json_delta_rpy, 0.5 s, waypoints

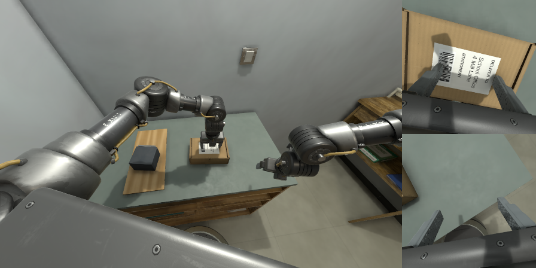R 462 -213 146, 38 0 -93, 0 -100 0, 96. L 564 74 85, 14 4 -99, 27 -96 0, 88. Base. Head 14 49. Camera 126 19 698, 63 16 -76, 25 -97 0

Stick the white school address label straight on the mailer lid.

{"right": {"position": {"x": 0.0, "y": 0.6, "z": -0.1}, "rotation": {"roll": 0.0, "pitch": 0.5, "yaw": -0.1}}, "left": {"position": {"x": -28.4, "y": 41.1, "z": 84.4}, "rotation": {"roll": -0.2, "pitch": -0.2, "yaw": -0.1}}, "base": {"forward": 0.1, "left": 0.0, "turn_left": 0.0}, "head": {"pan": -0.1, "tilt": 0.0}}
